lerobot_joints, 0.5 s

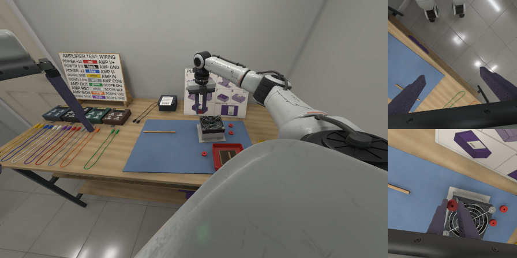R joints 73 61 -63 64 77 -97 -143, 511 -517 132, 0 0 -100, -59 -81 0, 23. L joints 125 11 -98 77 124 -97 66, 440 15 363, 0 0 -100, 0 100 0, 128. Torso joints 394. Base. Head -47 43. Camera 127 -61 549, 50 -53 -68, -73 -69 0
{"right_j1.pos": 72.9, "right_j2.pos": 60.8, "right_j3.pos": -63.0, "right_j4.pos": 64.5, "right_j5.pos": 77.5, "right_j6.pos": -96.8, "right_j7.pos": -143.3, "right_grip.pos": 18, "left_j1.pos": 125.5, "left_j2.pos": 10.6, "left_j3.pos": -98.4, "left_j4.pos": 76.7, "left_j5.pos": 124.2, "left_j6.pos": -96.7, "left_j7.pos": 65.7, "left_grip.pos": 100, "t1.pos": 394.4, "forward.pos": 0.0, "left.pos": 0.0, "turn_left.pos": 0.0, "pan.pos": -46.5, "tilt.pos": 42.9}

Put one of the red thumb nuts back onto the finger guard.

{"right_j1.pos": 71.7, "right_j2.pos": 61.5, "right_j3.pos": -63.3, "right_j4.pos": 64.3, "right_j5.pos": 77.7, "right_j6.pos": -95.7, "right_j7.pos": -149.9, "right_grip.pos": 0, "left_j1.pos": 125.5, "left_j2.pos": 10.6, "left_j3.pos": -98.4, "left_j4.pos": 76.7, "left_j5.pos": 124.2, "left_j6.pos": -96.7, "left_j7.pos": 65.7, "left_grip.pos": 100, "t1.pos": 394.4, "forward.pos": 0.0, "left.pos": 0.0, "turn_left.pos": 0.0, "pan.pos": -46.5, "tilt.pos": 42.9}
